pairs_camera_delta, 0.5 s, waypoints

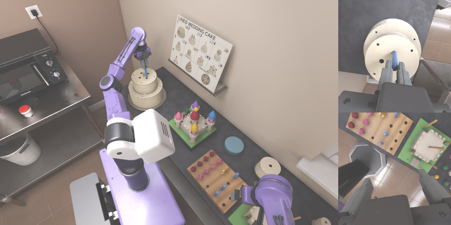R 282 314 663, 4 50 87, 98 15 -13, 94. L -155 -297 1189, 7 66 75, -79 49 -37, 12. Base. Camera 1073, -2 -61 -79

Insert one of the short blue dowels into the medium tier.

R: position x=+0 y=+0 z=+0 rotation rx=+0.1 ry=+0.0 rz=+0.0 | L: position x=-1 y=+33 z=+45 rotation rx=+0.1 ry=+0.0 rz=+0.0 grip=-12 | base forward=+0 left=+0 turn_left=+0.0
